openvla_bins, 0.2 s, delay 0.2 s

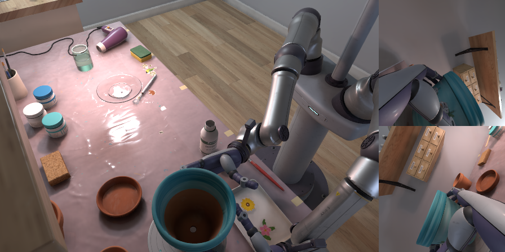R 57 151 632, -6 59 -80, -99 5 12, 106, tips 16 -40 116, 32 144 115, 6 145 115, -21 143 112. L 71 227 599, -72 -67 16, 62 -54 57, 106, tips 17 12 136, 28 -116 137, 6 -116 137, -18 -116 134. Camera 779, 0 -67 -74

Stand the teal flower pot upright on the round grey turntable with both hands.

128 128 128 128 128 128 255 128 128 128 128 128 128 128 128 128 127 130 127 128 128 128 128 128 128 233 128 128 128 128 128 128 128 128 128 128 128 128
